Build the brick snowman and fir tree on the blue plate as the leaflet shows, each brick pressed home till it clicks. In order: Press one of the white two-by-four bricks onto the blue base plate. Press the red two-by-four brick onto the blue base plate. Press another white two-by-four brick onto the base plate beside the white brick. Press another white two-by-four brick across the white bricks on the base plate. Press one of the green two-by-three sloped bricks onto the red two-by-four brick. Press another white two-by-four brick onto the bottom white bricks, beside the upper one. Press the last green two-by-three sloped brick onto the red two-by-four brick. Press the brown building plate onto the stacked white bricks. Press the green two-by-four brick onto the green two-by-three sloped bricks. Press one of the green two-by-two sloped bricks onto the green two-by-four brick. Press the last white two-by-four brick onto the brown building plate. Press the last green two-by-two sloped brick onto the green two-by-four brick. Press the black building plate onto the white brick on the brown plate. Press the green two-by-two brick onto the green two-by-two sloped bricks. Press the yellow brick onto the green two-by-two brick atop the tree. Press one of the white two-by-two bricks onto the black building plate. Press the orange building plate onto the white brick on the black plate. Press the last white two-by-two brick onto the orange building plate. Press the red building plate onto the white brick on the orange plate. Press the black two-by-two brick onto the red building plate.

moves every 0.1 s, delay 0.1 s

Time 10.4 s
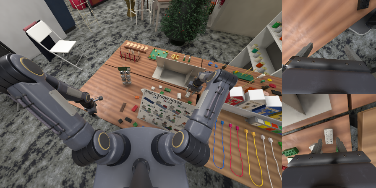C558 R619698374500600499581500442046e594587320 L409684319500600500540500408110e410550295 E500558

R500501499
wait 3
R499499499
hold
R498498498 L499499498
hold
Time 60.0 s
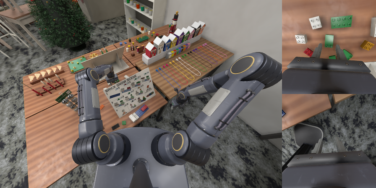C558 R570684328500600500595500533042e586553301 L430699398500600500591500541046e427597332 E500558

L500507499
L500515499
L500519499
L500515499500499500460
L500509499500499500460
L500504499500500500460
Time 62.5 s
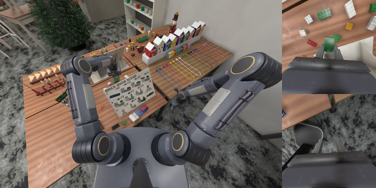C558 R570684328500600500594501533042e586553301 L443669393499600504599500516030e429572324 E500558

L519453488502509500500
L522452487502510500500
L523455486503510500500
L524457483503510500500
L527462480503509500500
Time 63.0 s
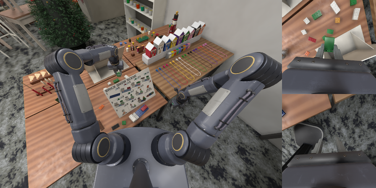C558 R570684328500600500594501533042e586553301 L453646388500600509600500499030e431557314 E500558

L527469477502508500500
L528479475501508500500
L528487473501508499500
L527495472501507499500
L525501472501506500500
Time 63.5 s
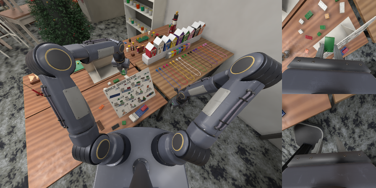C558 R570684328500600500594501533042e586553301 L467632377502599512599500484030e433547304 E500558

L525507472500505500500
L524512473499506500500
L521519475499506500500
R499499499 L518525477499506500500
L514529481498506500500
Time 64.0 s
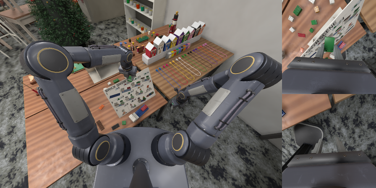C558 R570684328500600500594501533042e586553301 L480637363503599512596500474030e436543300 E500558

L512532484498507500500e505510515
L510533486498508501500
L510534487498508501500
L512534486497508501500
L514533485498508501500
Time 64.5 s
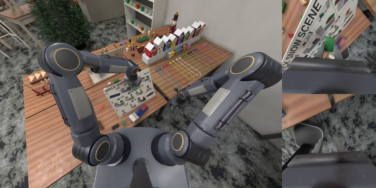C558 R570684328500600500594501533042e586553301 L487654355503600508592500461030e440548307 E500558

L516532485498509501500
L518532484498509500500
L520534484498510500500
L522537484499511501500
L525540484499512502500
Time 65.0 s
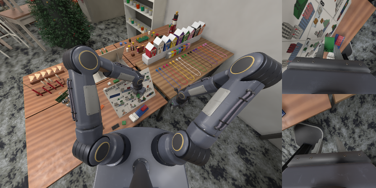C558 R570684328500600500594501533042e586553301 L495671348503600503585500448030e449556316 E500558

L525541485499512501500
L522538486499511501500
L518532486499510501500
L513523488499507501500
L508514492499504500500
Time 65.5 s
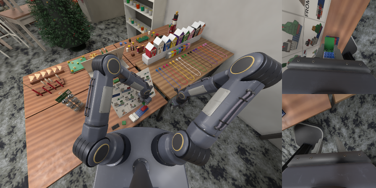C558 R569684328500600500594501533042e586553301 L507691341500600501573500432030e465568323 E500558

L503507496500502500500
L501503498
hold
hold
hold
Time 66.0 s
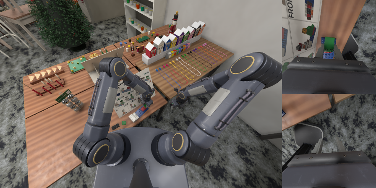C558 R569684328499600500594501533042e586553301 L510696339500600500570500429030e469572324 E500558

hold
hold
L498500499
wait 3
L499503499
L498506499
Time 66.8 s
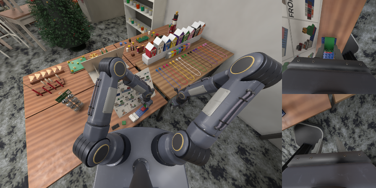C558 R569684328499600500594501533042e586553301 L509696339500600500570500429030e469572324 E500558

L498507500
L499506500
L499506499
L499505499
L499505499
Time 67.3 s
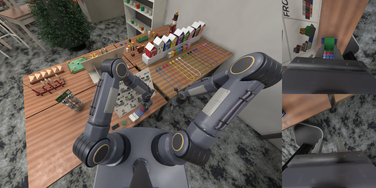C558 R569684328499600500594501533042e586553301 L509699339500600500570500429030e470574325 E500558

L499506499
L499507499
L499507499
L499507499
hold
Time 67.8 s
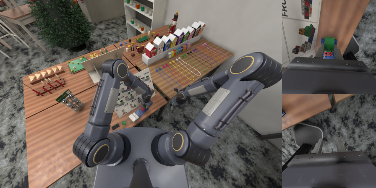C558 R570684328499600500594501533042e586553302 L509700339500600500570500429030e470575326 E500558

hold
L499503499e497504503
Re502501499 L499500499500500500512e496502502
L499499499
hold
hold
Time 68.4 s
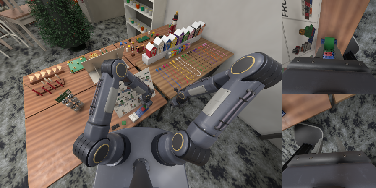C558 R569684328499600500594501533042e587553301 L509700339500600500570500428030e469575326 E500558

hold
hold
hold
hold
R499496499500499500536 L499489499
R499492499500498500500 L499478499
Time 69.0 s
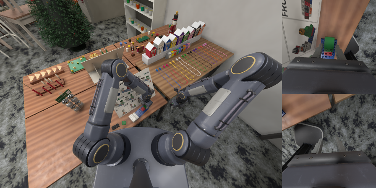C558 R569684328499600500594501533042e586553301 L509700339500600500570500428042e469575326 E500558

R500487499501498499500 L499468500500502499500
R499484499501497499500 L498463500500505500500
R499481499500497500500 L496455500500507500500
R499479500500497500500 L494448501500508500500
R500478500500497500500 L491445503500508500500
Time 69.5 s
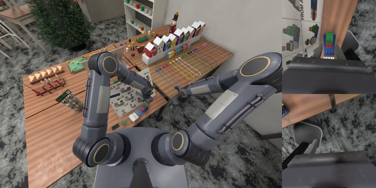C558 R570676328500600500593500537078e587549295 L508681339500600500565500424042e462565321 E500558

R499478500500497500500 L488446504500508500500
R500478500500497500500 L484446506500508500500
R500478501500496500500 L481449507500508500500
R500478501500496500500 L476451509500508500500
R500478501500497500500 L472454511500508500500
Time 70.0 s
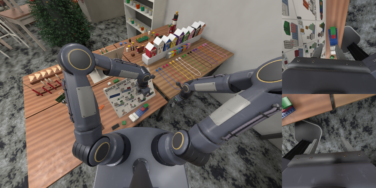C558 R570665328500600500590500543078e587544286 L501654342500600500553500415042e446551311 E500558

R500477501500497500500 L466457514500508500500
R500478501500497500500 L463463515499507500500
R500478502500497500500 L459467517500507500500
R501479502500497500500 L456472517500508501500e474497487
R501478502500497500500 L453476519500508501500
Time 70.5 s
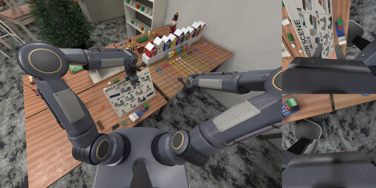C558 R570654330500600500588500548078e586540277 L483634350501600500541500409042e432545301 E500558

R501478502500497500500 L451481520500508500500
R502478504500497500500 L450487521500508500500
R502478504500497500500 L449491521500508500500
R503479505500497500500 L449497521500508501500
R502480505500496500500 L449501521501508500500
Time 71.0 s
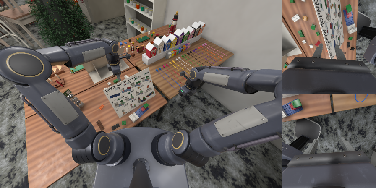C558 R571643332500600500585500552078e585537271 L458627361501600500527499404042e420545296 E500558

R503480507500496500500 L449506521501508500500
R503480508500497500500 L449510520500508500500
R505481509500497500500 L452517519500508501500
R506482511500497500500 L454524519500508501500
R507486513500497500500 L460532517501508500500
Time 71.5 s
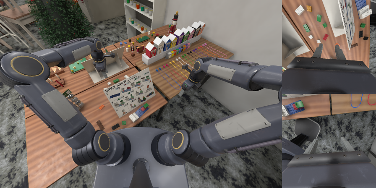C558 R573633336500600500582500558078e584536268 L432632372500600500513500401042e413551298 E500558

R507491515500497500500 L467538513501508500500
R506498514500497500500 L478539508501508500500
R505504511500497499500 L487536505500508501500
R503506505500497499500 L495526502500506501500
R501505501 L499515500500504500500e495510505
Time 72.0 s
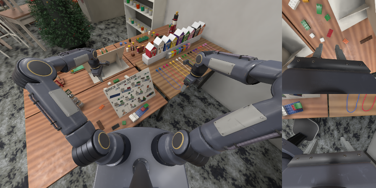C558 R576632343500600499578500562078e585538273 L420651377500600499499499400042e407561305 E500558

L500507498
hold
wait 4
L501499499
hold
L501499499
